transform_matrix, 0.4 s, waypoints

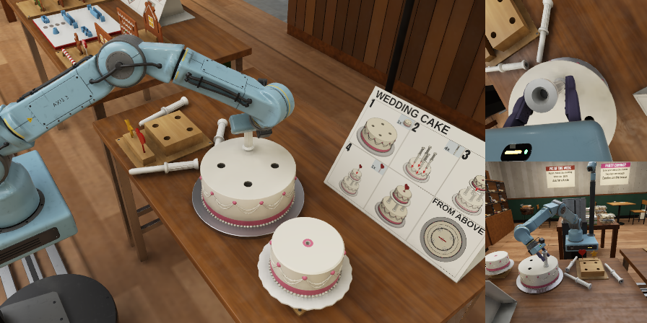R 673 -222 177, 23 60 -77, 94 -35 1, 46. Camera 114 -970 854, 43 63 -65, 82 -57 -1
matrix: 0.261 0.938 0.228 0.673 0.723 -0.347 0.597 -0.222 0.639 0.009 -0.769 0.177; gripper: 0.046

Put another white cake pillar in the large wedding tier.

matrix: 0.301 0.923 0.239 0.678 0.751 -0.384 0.537 -0.206 0.587 0.018 -0.809 0.246
